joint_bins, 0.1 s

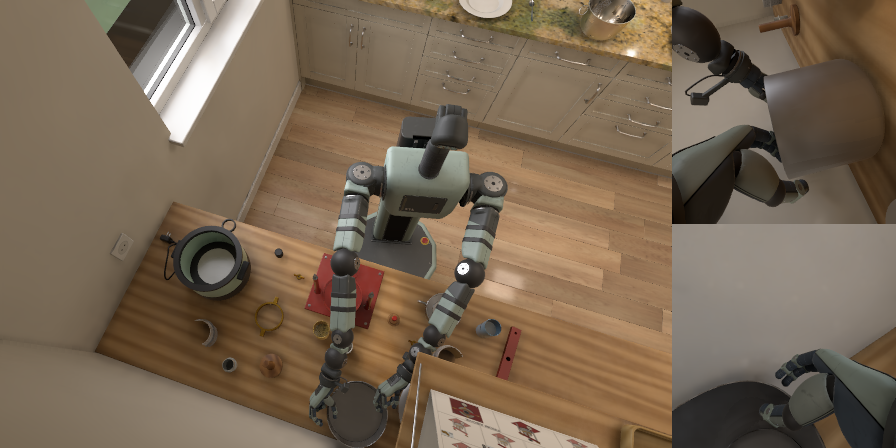R joints 96 9 27 31 20 1 51, 822 -261 127, 72 41 -55, 44 -89 -9, 34, tips 13 16 105, 20 63 105, 5 63 105, -8 34 55. L joints 91 -9 47 31 -2 1 -108, 772 -75 128, 82 6 -57, -23 94 -24, 34, tips 13 -16 105, 20 -62 106, 5 -63 105, -8 -34 56. Torso joints 745. Base. Camera 731 -239 1527, -38 -4 -93, -9 100 0

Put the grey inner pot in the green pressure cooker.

128 128 128 128 128 128 128 80 128 129 128 128 127 128 128 127 128 128 128 128 128 128 128 128 128 128 128 77 128 127 128 128 130 128 128 129 128 128 128 128 128 128 128 128
